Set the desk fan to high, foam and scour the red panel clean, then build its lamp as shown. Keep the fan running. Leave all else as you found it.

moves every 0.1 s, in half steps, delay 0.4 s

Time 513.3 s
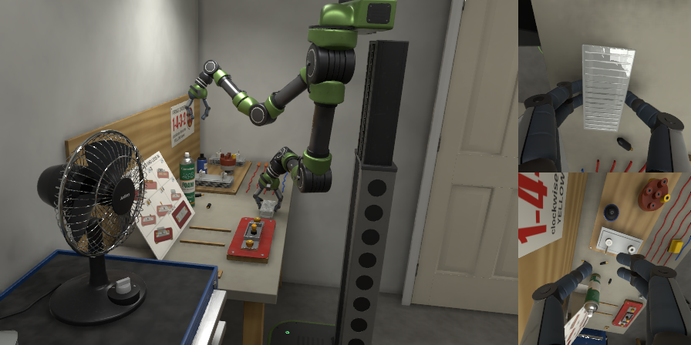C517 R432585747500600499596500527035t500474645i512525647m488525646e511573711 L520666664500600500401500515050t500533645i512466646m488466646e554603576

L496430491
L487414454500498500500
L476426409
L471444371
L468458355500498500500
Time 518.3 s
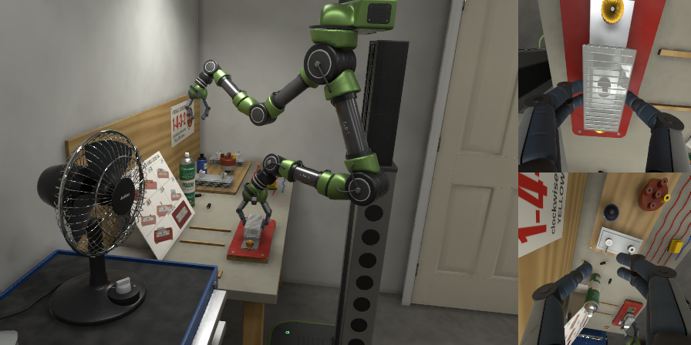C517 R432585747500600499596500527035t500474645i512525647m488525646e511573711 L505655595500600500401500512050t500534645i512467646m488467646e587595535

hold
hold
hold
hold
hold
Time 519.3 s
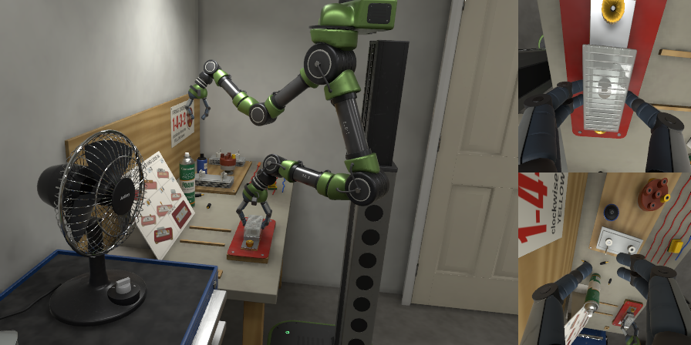C517 R432585747500600499596500527035t500474645i512525647m488525646e511573711 L505655595500600500401500512050t500534645i512467646m488467646e587595535

hold
hold
hold
hold
hold
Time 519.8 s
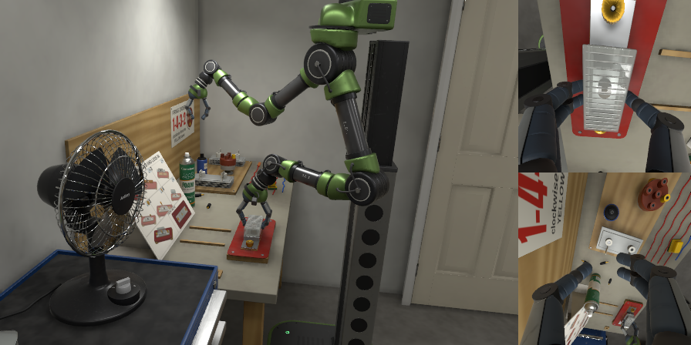C517 R432585747500600499596500527035t500474645i512525647m488525646e511573711 L505655595500600500401500512050t500534645i512467646m488467646e587595535

hold
hold
hold
hold
hold
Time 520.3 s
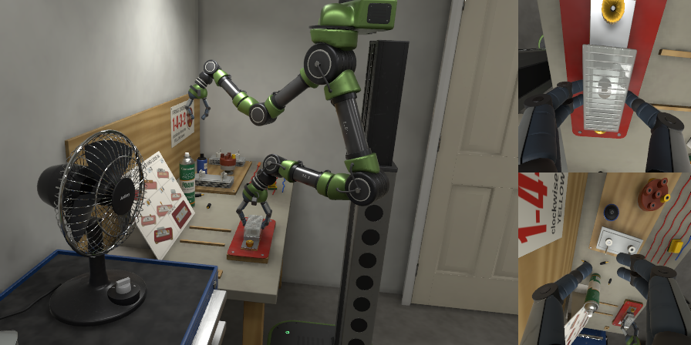C517 R432585747500600499596500527035t500474645i512525647m488525646e511573711 L505655595500600500401500512050t500534645i512467646m488467646e587595535

hold
hold
hold
hold
hold
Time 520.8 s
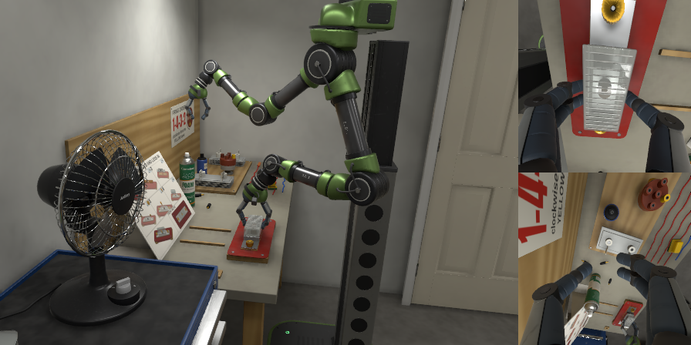C517 R432585747500600499596500527035t500474645i512525647m488525646e511573711 L505655595500600500401500512050t500534645i512467646m488467646e587595535

hold
hold
hold
hold
hold
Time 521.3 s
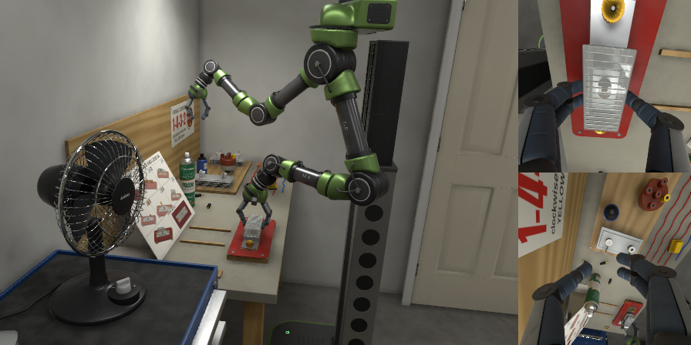C517 R432585747500600499596500527035t500474645i512525647m488525646e511573711 L505655595500600500401500512050t500534645i512467646m488467646e587595535

hold
hold
hold
hold
hold
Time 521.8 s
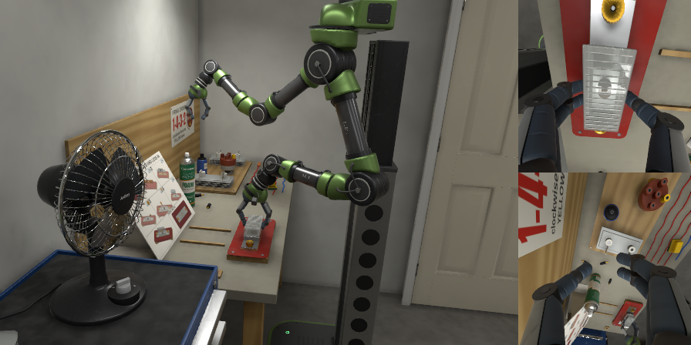C517 R432585747500600499596500527035t500474645i512525647m488525646e511573711 L505655595500600500401500512050t500534645i512467646m488467646e587595535

hold
hold
hold
hold
hold
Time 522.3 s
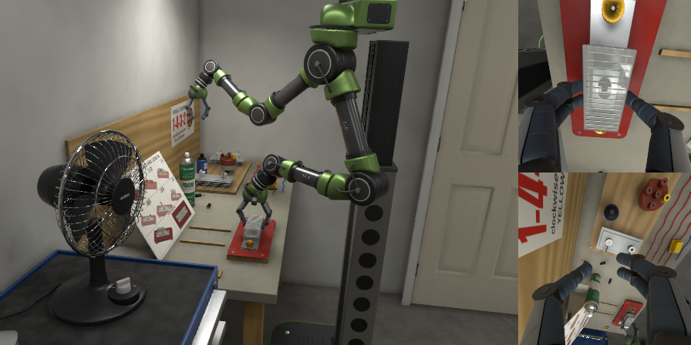C517 R432585747500600499596500527035t500474645i512525647m488525646e511573711 L505655595500600500401500512050t500534645i512467646m488467646e587595535

hold
hold
hold
hold
hold
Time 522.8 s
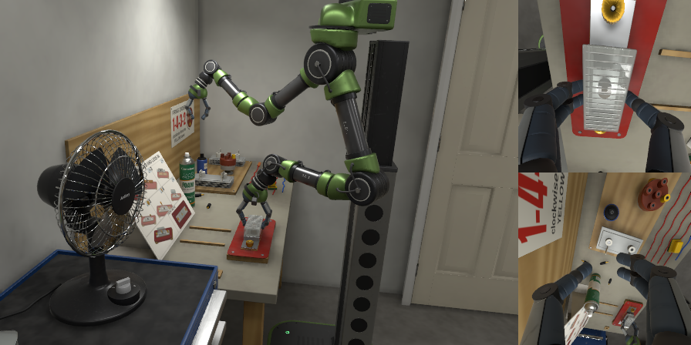C517 R432585747500600499596500527035t500474645i512525647m488525646e511573711 L505655595500600500401500512050t500534645i512467646m488467646e587595535

hold
hold
hold
hold
hold
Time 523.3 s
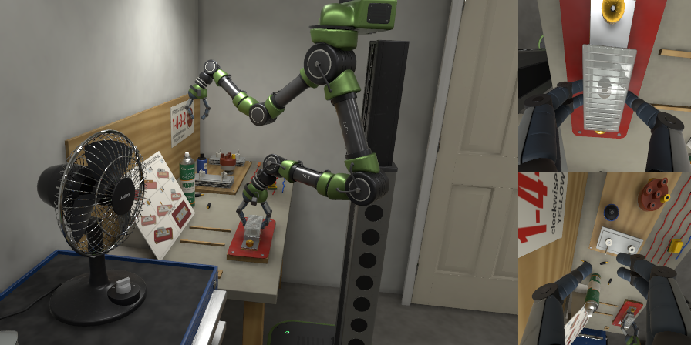C517 R432585747500600499596500527035t500474645i512525647m488525646e511573711 L505655595500600500401500512050t500534645i512467646m488467646e587595535

hold
hold
hold
hold
hold
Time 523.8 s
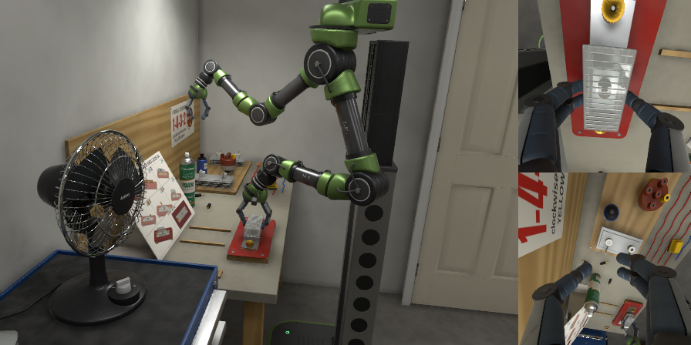C517 R432585747500600499596500527035t500474645i512525647m488525646e511573711 L505655595500600500401500512050t500534645i512467646m488467646e587595535

hold
hold
Lt500480496
hold
hold
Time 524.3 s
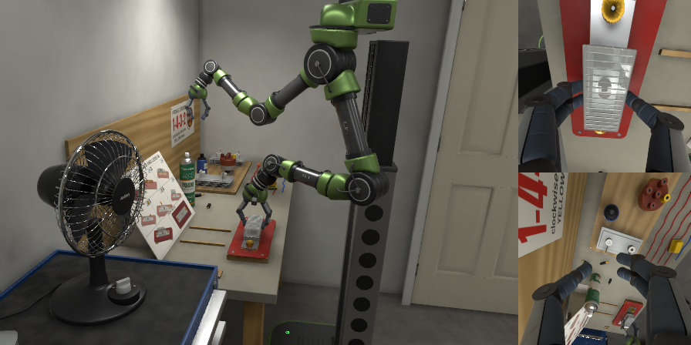C517 R432585747500600499596500527035t500474645i512525647m488525646e511573711 L505655595500600500401500512050t500534645i512467646m488467646e587595535

hold
hold
hold
hold
hold
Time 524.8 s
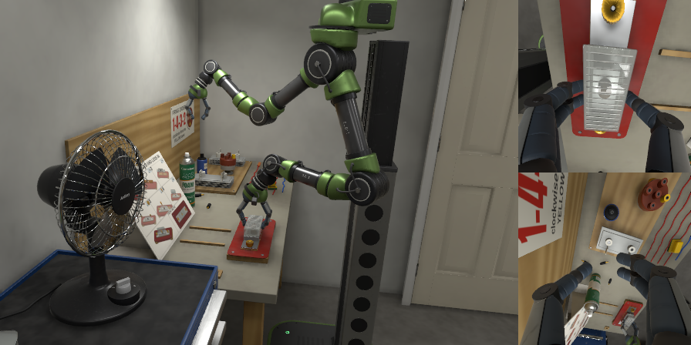C517 R432585747500600499596500527035t500474645i512525647m488525646e511573711 L505655595500600500401500512050t500534645i512467646m488467646e587595535

hold
L500502500t500467490i500527492m500527492
L500508500t500457481i500535487m500535487
L502514500t500456480i500536486m500536486
L502516498i500537486m500537486
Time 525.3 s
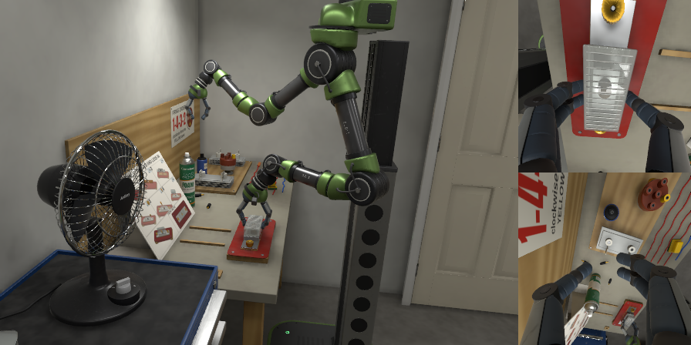C517 R432585747500600499596500527035t500474645i512525647m488525646e511573711 L505655595500600500401500512050t500534645i512467646m488467646e587595535

L502520498t500457481
L502524498
L502526498t500456478i500536488m500536488
L504526497
L504526499500500500500
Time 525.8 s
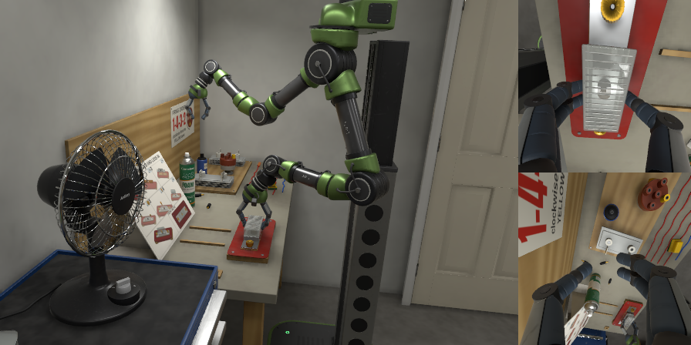C517 R432585746500600499596500527035t500474645i512525647m488525646e511573711 L505656595500600501401500512049t500533645i512467646m488467645e587595535

L504528499
hold
hold
hold
L506528499
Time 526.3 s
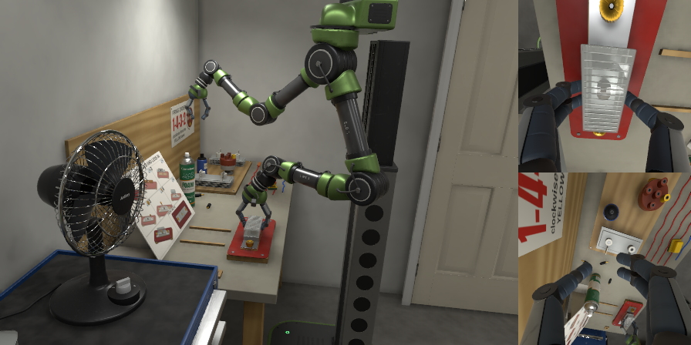C517 R432585746500600499596500527035t500474645i512525647m488525646e511573711 L504656595500600501401500513049t500532644i512466645m488466645e587595536

hold
hold
hold
L506514499
L506500499t500462484i500533491m500533491
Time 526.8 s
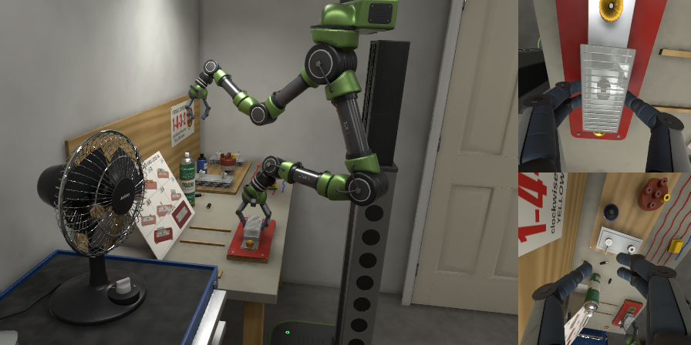C517 R432585746500600499596500527035t500474645i512525647m488525646e511573711 L504656595500600501401500513049t500532644i512466645m488466645e587595536

L506498499t500467488i500528493m500529493
Lt500470490i500526494m500526494
Lt500473491i500524495m500524495
Lt500474492i500522495m500522495
L504500499t500475493i500521496m500521496
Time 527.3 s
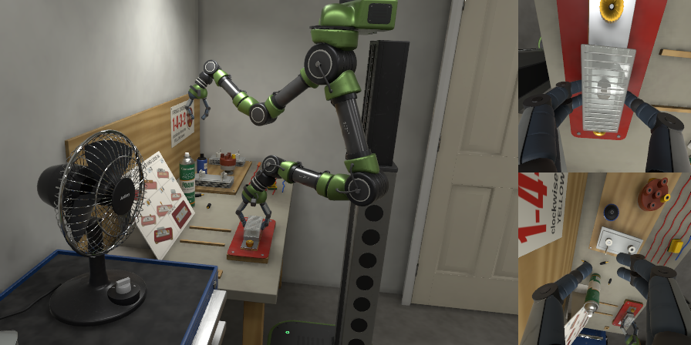C517 R432585747500600499596500527035t500474645i512525647m488525646e511573711 L504656595501600500401501513049t500532644i512466646m488466646e587595536

Lt500476493i500519496m500520496
Lm500519496
Lt500476494i500518497
Lt500477494m500518497
hold
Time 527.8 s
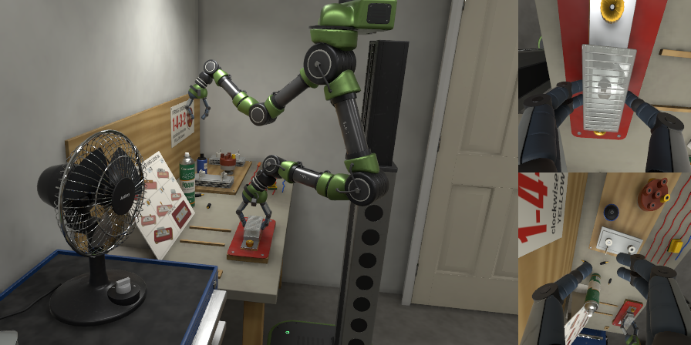C517 R432585747500600499596500527035t500474645i512525647m488525646e511573711 L505656595500600500401500513050t500533644i512466646m488466646e587595535

hold
L502498500t500477494
L502496500
hold
hold
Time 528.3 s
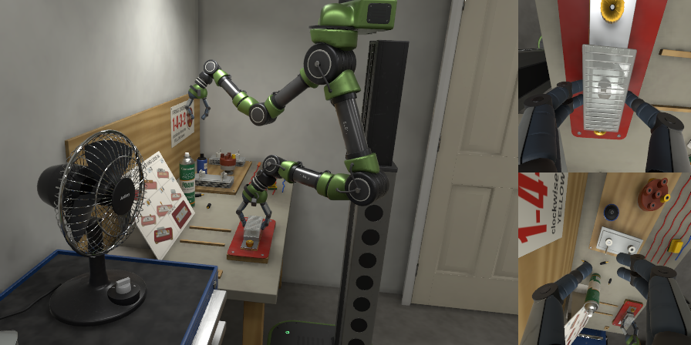C517 R432585747500600499596500527035t500474645i512525647m488525646e511573711 L505656595500600500401500513050t500534645i512466646m488467646e587595535

hold
hold
hold
hold
hold
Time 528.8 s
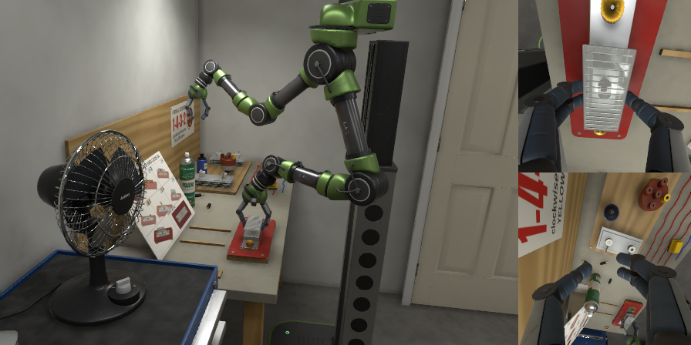C517 R432585747500600499596500527035t500474645i512525647m488525646e511573711 L505655595501600500401501513050t500534645i512466646m488467646e587595535

hold
hold
hold
hold
hold
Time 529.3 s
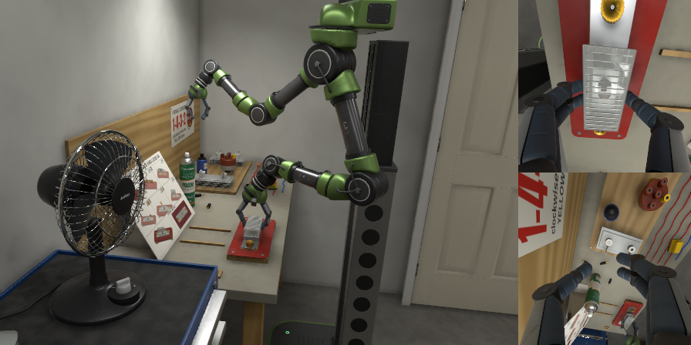C517 R432585747500600499596500527035t500474645i512525647m488525646e511573711 L505655595501600500401501513050t500534645i512467646m488467646e587595535

hold
hold
hold
hold
hold
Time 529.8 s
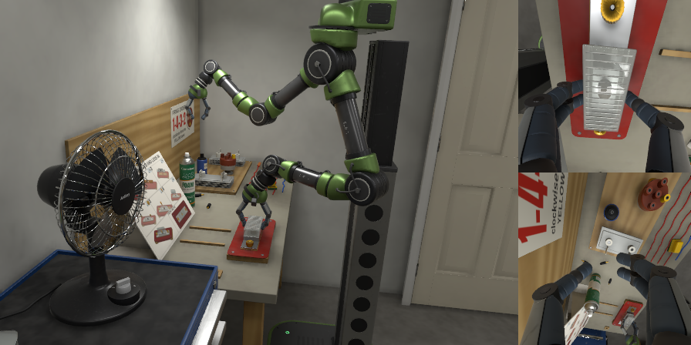C517 R432585747500600499596500527035t500474645i512525647m488525646e511573711 L505655595501600500401501513050t500534645i512466646m488467646e587595535

hold
hold
hold
hold
hold
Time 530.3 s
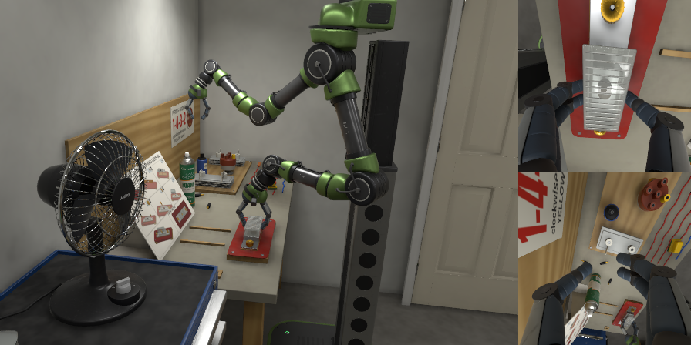C517 R432585747500600499596500527035t500474645i512525647m488525646e511573711 L505655595501600500401501513050t500534645i512466646m488467646e587595535

hold
hold
hold
hold
hold
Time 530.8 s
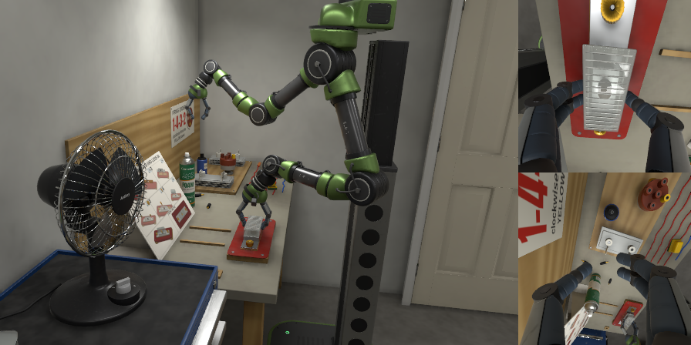C517 R432585747500600499596500527035t500474645i512525647m488525646e511573711 L505655595501600500401501513050t500534645i512466646m488467646e587595535

hold
hold
hold
hold
hold
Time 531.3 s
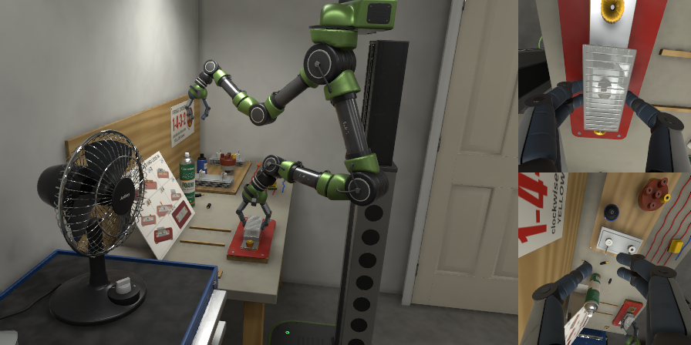C517 R432585747500600499596500527035t500474645i512525647m488525646e511573711 L505655595501600500401501513050t500534645i512466646m488467646e587595535

hold
hold
hold
hold
hold
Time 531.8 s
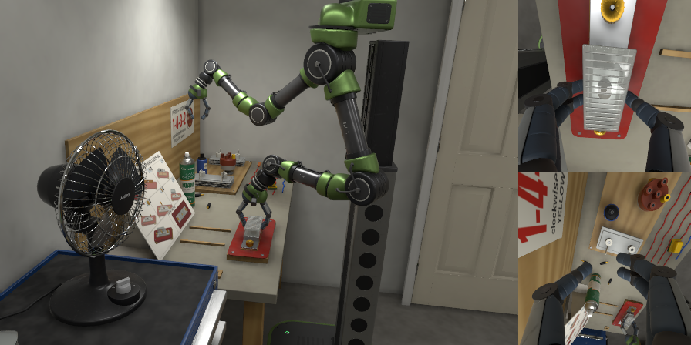C517 R432585747500600499596500527035t500474645i512525647m488525646e511573711 L505655595501600500401501513050t500534645i512466646m488467646e587595535

hold
hold
hold
hold
hold
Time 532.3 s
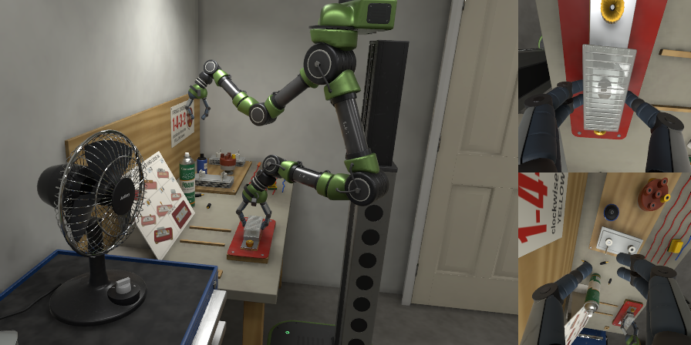C517 R432585747500600499596500527035t500474645i512525647m488525646e511573711 L505655595501600500401501513050t500534645i512466646m488467646e587595535

hold
hold
hold
hold
hold
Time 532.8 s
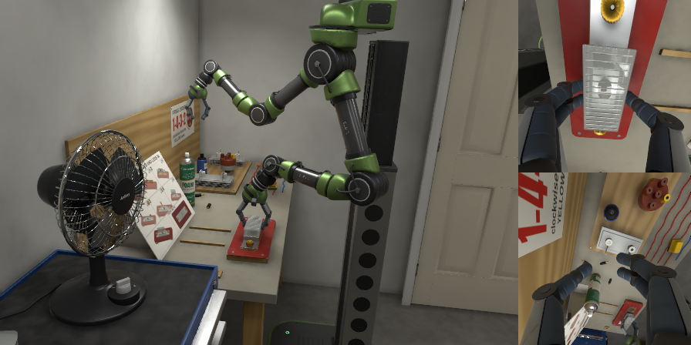C517 R432585747500600499596500527035t500474645i512525647m488525646e511573711 L505655595501600500401501513050t500534645i512466646m488467646e587595535

hold
hold
hold
hold
hold
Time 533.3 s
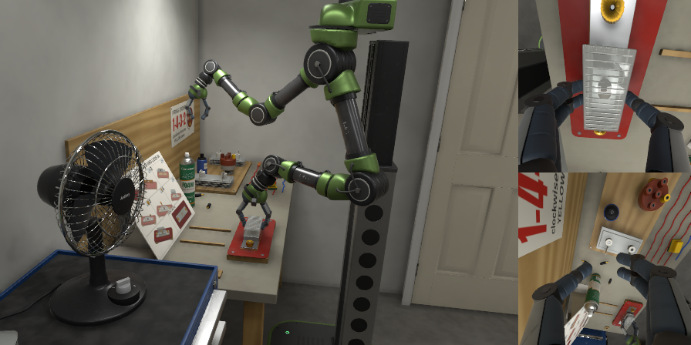C517 R432585747500600499596500527035t500474645i512525647m488525646e511573711 L505655595501600500401501513050t500534645i512466646m488467646e587595535

Lt500483496i500513498m500513498
L502496500500502502500t500494499i500504499m500504499
Lt500501500i500499500m500499500
Lt500502500i500498500m500498500
Lt500503500i500497500m500497500
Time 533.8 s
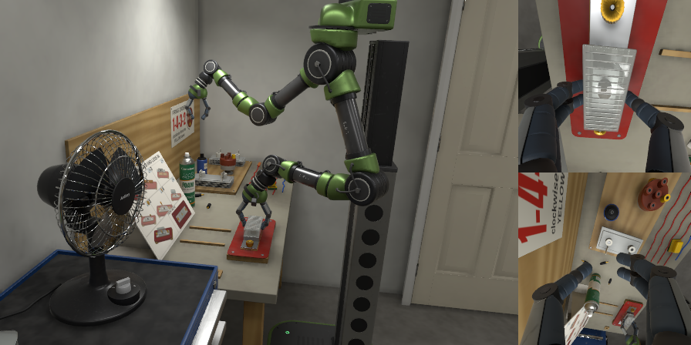C517 R432585747500600499596500527035t500474645i512525647m488525646e511573711 L505655595501600500401501513050t500534645i512466646m488466646e587595535

L502494498t500504500i500496500m500496500
L499466494500498500500t500510500i500491500m500491500
L491436487500492500500
L472412471500482500500
L451406454500472500500i500498500
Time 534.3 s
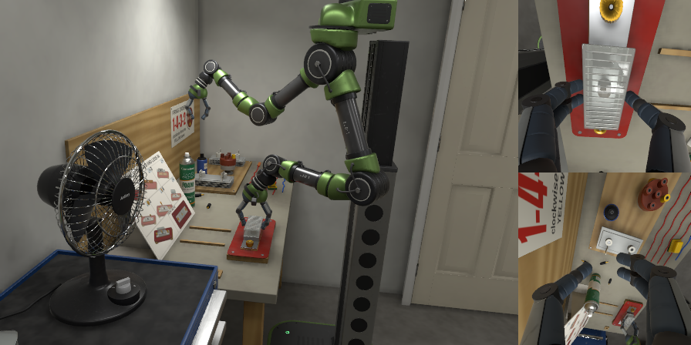C517 R432585747500600499596500527035t500474645i512525647m488525646e511573711 L505655595500600501401500513056t500536645i512464646m488464646e587595535

L436406441500466500500
L433410439498464500500
L439420445498468500500
L448434453498474500500
L470460469500484500500
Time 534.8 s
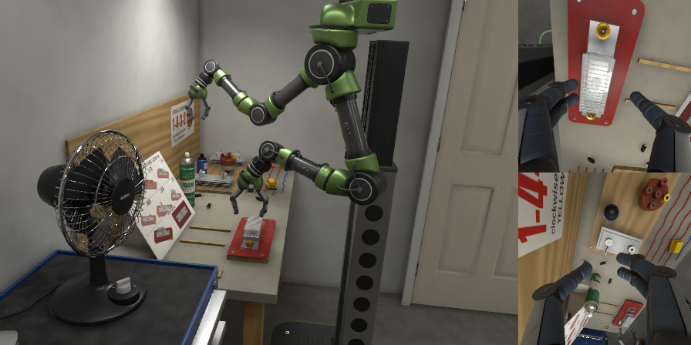C517 R432585747500600499596500527035t500474645i512525647m488525646e511573711 L499640589500600501400500501074t500546645i512455646m488455646e588596540

L489482484
hold
L502498498
hold
hold
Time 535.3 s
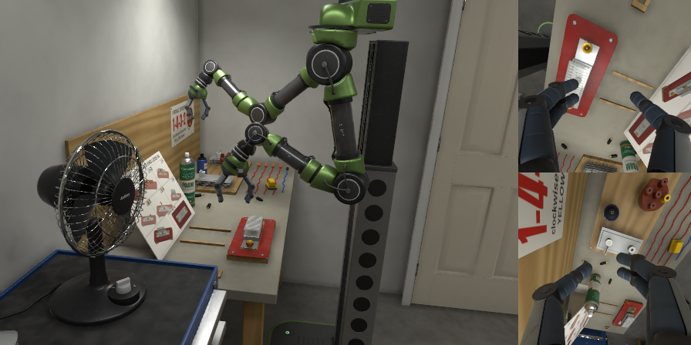C517 R432585747500600499596500527035t500474645i512525647m488525646e511573711 L487626580500600501402500482074t500546645i512455647m488455646e580601553

hold
hold
hold
hold
hold
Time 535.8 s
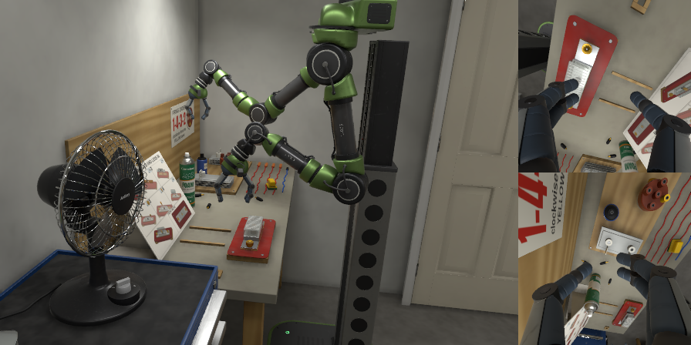C517 R432585747500600499596500527035t500474645i512525647m488525646e512573711 L487625579500600501402500481074t500546645i512455647m488455646e580601553

hold
hold
hold
hold
hold
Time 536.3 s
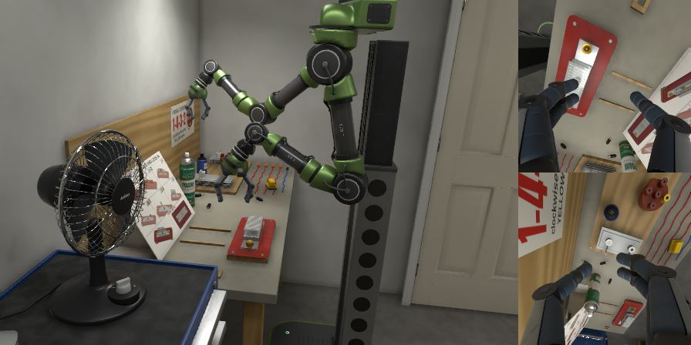C517 R432585747500600499596500527035t500474645i512525647m488525646e511573711 L487625579500600501402500481074t500546645i512455647m488455646e580601553

hold
hold
hold
hold
hold
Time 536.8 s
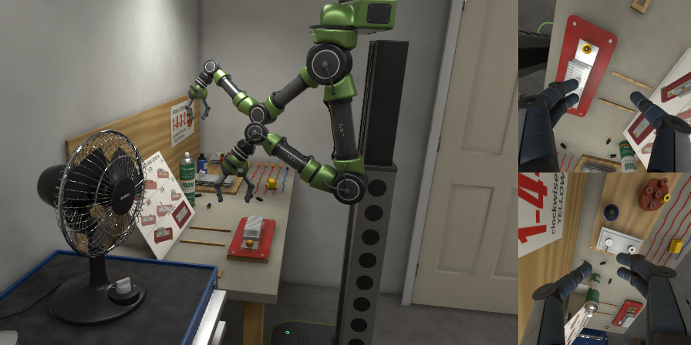C517 R432585747500600499596500527035t500474645i512525647m488525646e511573711 L487625579500600501402500481074t500546645i512455647m488455646e580601553

hold
hold
hold
hold
hold
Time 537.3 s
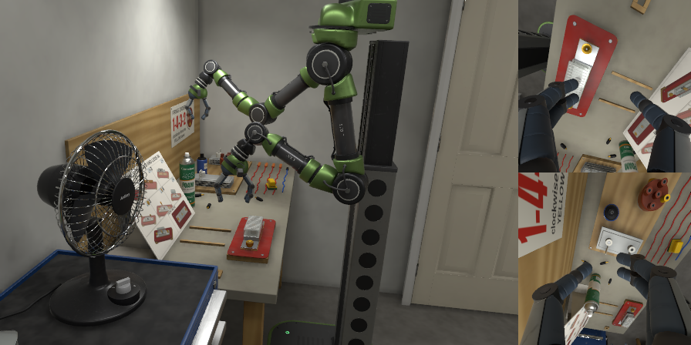C517 R432585747500600499596500527035t500474645i512525647m488525646e511573711 L487625579500600501402500481074t500546645i512455647m488455646e580601553

hold
hold
hold
hold
hold
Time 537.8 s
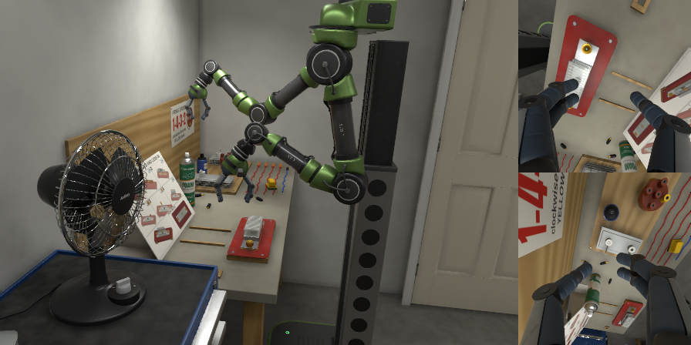C517 R432585747500600499596500527035t500474645i512525647m488525646e511573711 L487625579500600501402500481074t500546645i512455647m488455646e580601553

hold
hold
hold
hold
hold
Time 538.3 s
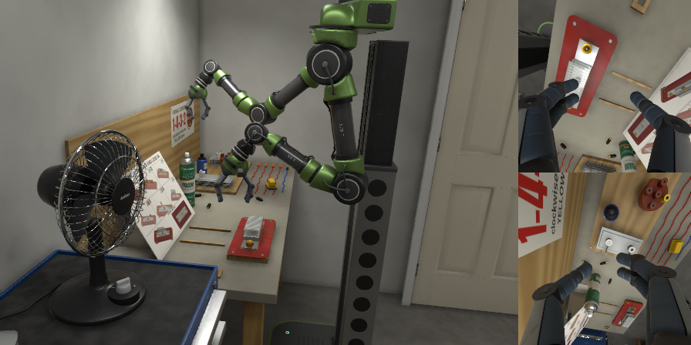C517 R432585747500600499596500527035t500474645i512525647m488525646e511573711 L487625579500600501402500481074t500546645i512455647m488455646e580601553

hold
hold
hold
hold
hold
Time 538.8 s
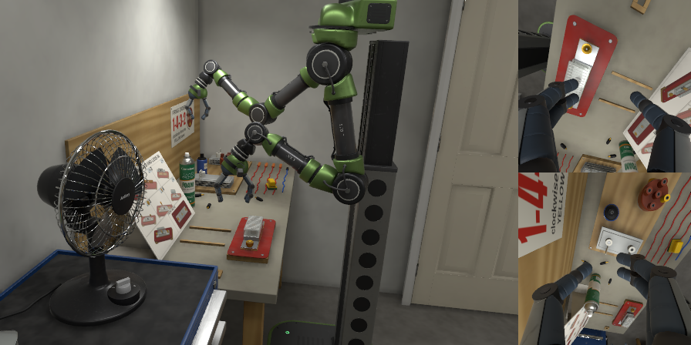C517 R432585747500600499596500527035t500474645i512525647m488525646e511573711 L487625579500600501402500481074t500546645i512455647m488455646e580601553

hold
hold
hold
hold
hold
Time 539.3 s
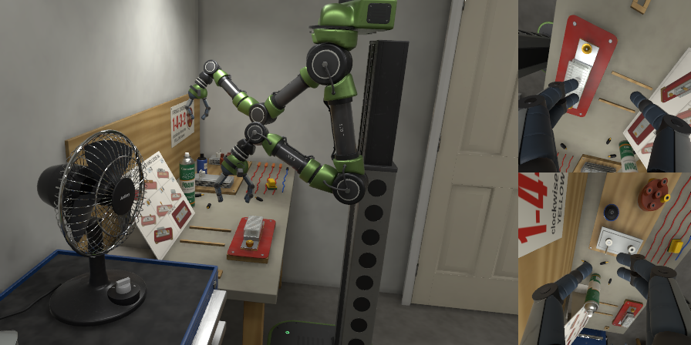C517 R432585747500600499596500527035t500474645i512525647m488525646e511573711 L487625579500600501402500481074t500546645i512455647m488455646e580601553

hold
hold
hold
hold
hold
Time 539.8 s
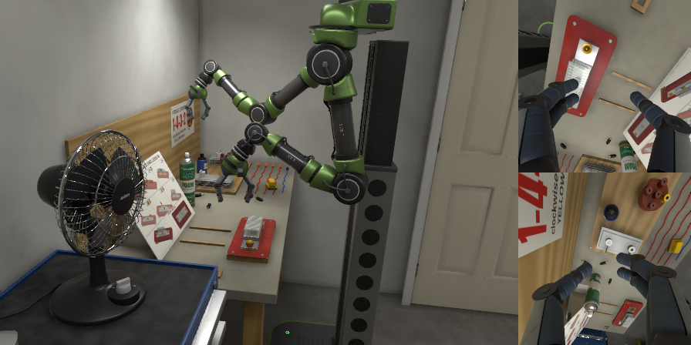C517 R432585747500600499596500527035t500474645i512525647m488525646e511573711 L487625579500600501402500481074t500546645i512455647m488455646e580601553

hold
hold
hold
hold
hold
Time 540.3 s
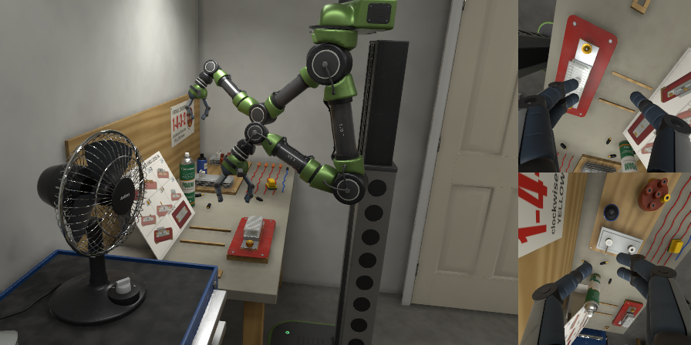C517 R432585747500600499596500527035t500474645i512525647m488525646e511573711 L487625579500600501402500481074t500546645i512455647m488455646e580601553

hold
hold
hold
hold
hold
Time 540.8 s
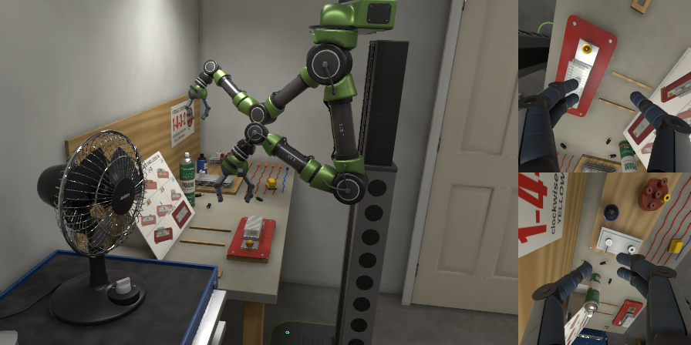C517 R432585747500600499596500527035t500474645i512525647m488525646e511573711 L487625579500600501402500481074t500546645i512455647m488455646e580601553

hold
hold
hold
hold
hold
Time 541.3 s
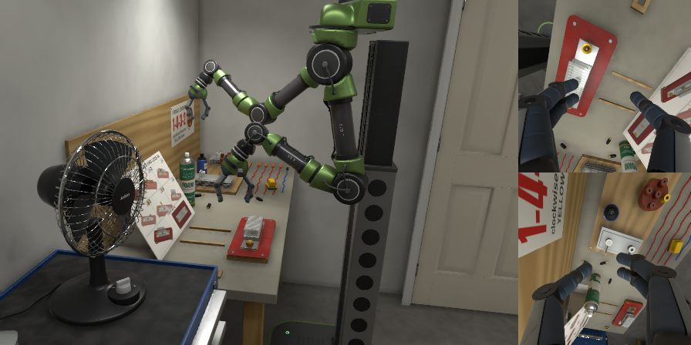C517 R432585747500600499596500527035t500474645i512525647m488525646e511573711 L487625579500600501402500481074t500546645i512455647m488455646e580601553

hold
hold
hold
hold
hold
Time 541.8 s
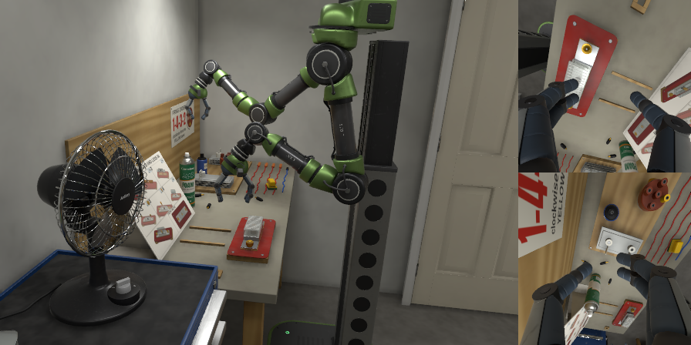C517 R432585747500600499596500527035t500474645i512525647m488525646e511573711 L487625579500600501402500481074t500546645i512455647m488455646e580601553

hold
hold
hold
hold
hold
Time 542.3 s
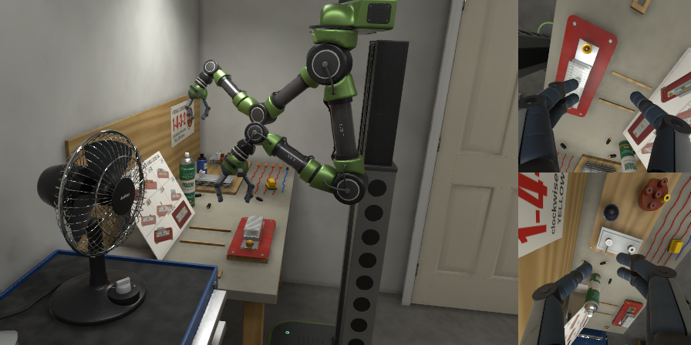C517 R432585747500600499596500527035t500474645i512525647m488525646e511573711 L487625579500600501402500481074t500546645i512455647m488455646e580601553

hold
hold
hold
hold
hold
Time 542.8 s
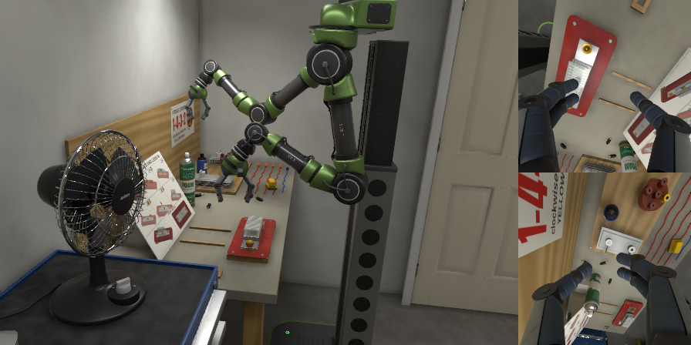C517 R432585747500600499596500527035t500474645i512525647m488525646e511573711 L487625579500600501402500481074t500546645i512455647m488455646e580601553

hold
hold
hold
hold
hold
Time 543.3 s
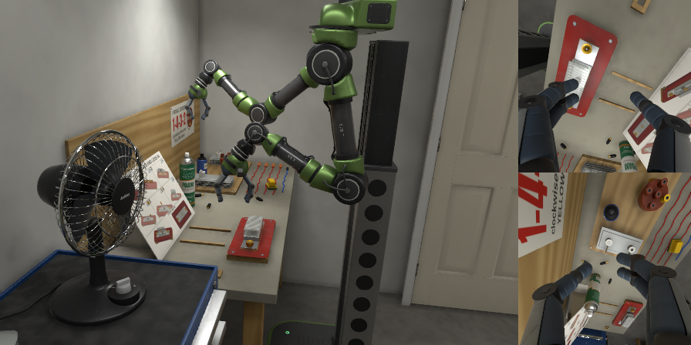C517 R432585747500600499596500527035t500474645i512525647m488525646e511573711 L487625579500600501402500481074t500546645i512455647m488455646e580601553

hold
hold
hold
hold
hold
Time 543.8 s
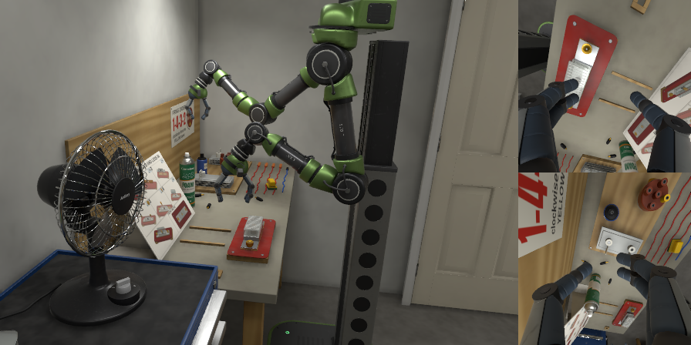C517 R432585747500600499596500527035t500474645i512525647m488525646e511573711 L487625579500600501402500481074t500546645i512455647m488455646e580601553

hold
hold
hold
hold
hold
